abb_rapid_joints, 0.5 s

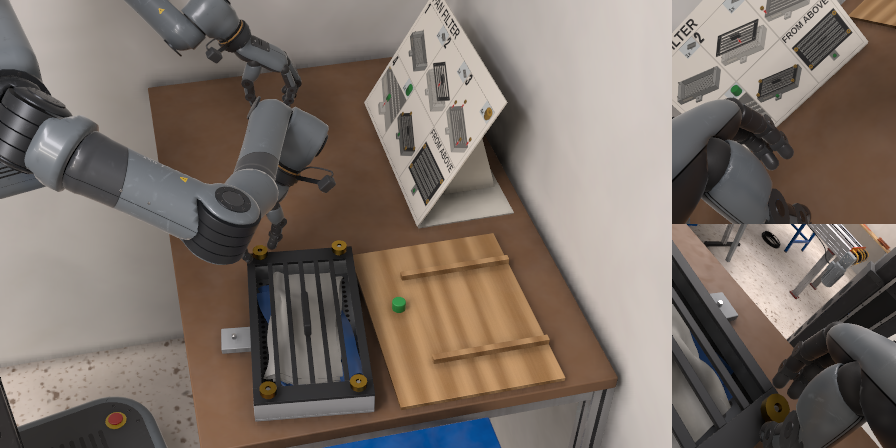R joints 50 49 -65 102 97 -103 -122, 421 -167 71, 0 0 -100, -100 -7 0, 33, tips 17 22 123, 26 71 125, 6 71 124, -13 41 67. L joints 66 69 -87 118 40 -48 67, 572 131 155, -1 2 -100, -95 32 2, 46, tips 17 -16 124, 26 -78 125, 6 -78 125, -15 -78 121. Torso joints 757. Base. Camera -22 -1447 1307, 32 68 -66, 90 -43 -1
T_ROB_R: MoveAbsJ [49.6,49.3,-65.0,102.4,96.7,-102.9,-122.2], vmax, fine, tool0;
T_ROB_R: g_MoveTo 32.9;
T_ROB_R: Set_thumb [16.8,21.9,123.3];
T_ROB_R: Set_index [25.7,71.4,124.9];
T_ROB_R: Set_middle [5.6,71.2,124.4];
T_ROB_R: Set_ring [-13.1,40.5,66.6];
T_ROB_L: MoveAbsJ [65.6,68.6,-86.6,118.1,39.9,-47.7,66.7], vmax, fine, tool0;
T_ROB_L: g_MoveTo 45.6;
T_ROB_L: Set_thumb [17.0,-15.9,123.6];
T_ROB_L: Set_index [26.4,-77.9,124.8];
T_ROB_L: Set_middle [5.6,-78.1,124.8];
T_ROB_L: Set_ring [-15.4,-78.4,120.7];
Set_torso [757.1];
Set_base [0.0,0.0,0.0];

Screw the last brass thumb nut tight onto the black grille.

T_ROB_R: MoveAbsJ [49.3,48.5,-65.4,101.2,95.9,-102.5,-122.7], vmax, fine, tool0;
T_ROB_R: g_MoveTo 19.2;
T_ROB_R: Set_thumb [16.9,28.1,123.3];
T_ROB_R: Set_index [24.4,61.6,124.9];
T_ROB_R: Set_middle [5.6,63.1,124.5];
T_ROB_R: Set_ring [-13.4,40.9,66.1];
T_ROB_L: MoveAbsJ [65.6,68.5,-86.6,118.2,39.9,-47.7,66.7], vmax, fine, tool0;
T_ROB_L: g_MoveTo 45.8;
T_ROB_L: Set_thumb [16.9,-15.0,123.8];
T_ROB_L: Set_index [26.5,-78.1,124.8];
T_ROB_L: Set_middle [5.6,-78.6,124.1];
T_ROB_L: Set_ring [-15.2,-78.6,120.7];
